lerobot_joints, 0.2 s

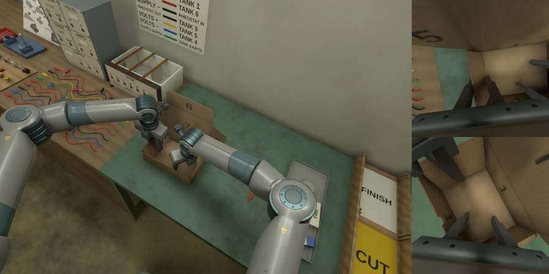R joints 96 11 -105 86 -90 64 -151, 664 63 877, 16 18 -97, 73 -68 -1, 66. L joints 90 35 -92 89 87 -85 47, 685 206 894, 7 0 -100, -12 -99 -1, 35. Torso joints 652. Base. Camera 244 -118 1687, 59 14 -80, 36 -93 10
{"right_j1.pos": 96.1, "right_j2.pos": 11.0, "right_j3.pos": -105.1, "right_j4.pos": 86.0, "right_j5.pos": -89.5, "right_j6.pos": 63.8, "right_j7.pos": -151.3, "right_grip.pos": 52, "left_j1.pos": 90.0, "left_j2.pos": 35.2, "left_j3.pos": -92.1, "left_j4.pos": 89.1, "left_j5.pos": 86.5, "left_j6.pos": -85.2, "left_j7.pos": 47.1, "left_grip.pos": 27, "t1.pos": 651.5, "forward.pos": 0.0, "left.pos": 0.0, "turn_left.pos": 0.0}

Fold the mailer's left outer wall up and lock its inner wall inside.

{"right_j1.pos": 95.0, "right_j2.pos": 11.0, "right_j3.pos": -105.0, "right_j4.pos": 85.1, "right_j5.pos": -88.9, "right_j6.pos": 63.2, "right_j7.pos": -152.7, "right_grip.pos": 52, "left_j1.pos": 89.3, "left_j2.pos": 36.0, "left_j3.pos": -92.1, "left_j4.pos": 88.6, "left_j5.pos": 86.3, "left_j6.pos": -84.6, "left_j7.pos": 45.7, "left_grip.pos": 0, "t1.pos": 650.8, "forward.pos": 0.0, "left.pos": 0.0, "turn_left.pos": 0.0}
